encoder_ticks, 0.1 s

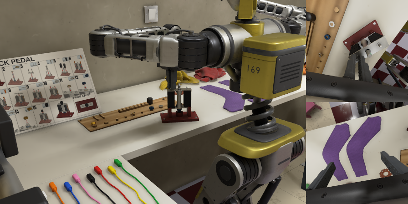R joints 101 78 -78 132 -73 105 -124, 299 -291 1052, 0 0 -100, 0 100 0, 110. L joints 92 33 -90 125 92 -90 -165, 322 81 963, 0 0 -100, -97 -23 0, 9. Torso joints 409. Base. Camera -619 805 1347, 78 -52 -36, -57 -82 -3
3193,2937,1159,3545,1215,3241,636,110,3094,2427,1024,3468,3097,1023,170,9,409,0,0,2048

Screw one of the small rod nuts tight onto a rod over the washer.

3192,2937,1159,3545,1215,3241,636,110,3093,2428,1025,3467,3096,1022,278,19,409,0,0,2048
